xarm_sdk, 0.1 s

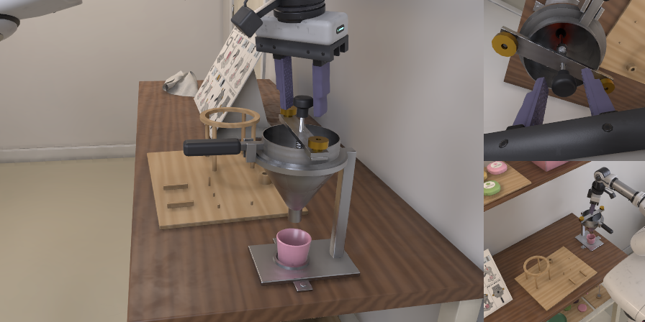R 765 -248 262, 16 13 -98, -64 77 0, 43. Camera 554 -842 429, 19 90 -38, 98 -20 2
arm.set_servo_cartesian([765.0, -248.4, 262.2, -179.8, 11.7, -140.4])
arm.set_gripper_position(330)

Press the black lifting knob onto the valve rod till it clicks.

arm.set_servo_cartesian([757.6, -251.2, 274.1, -179.8, 11.7, -140.4])
arm.set_gripper_position(362)
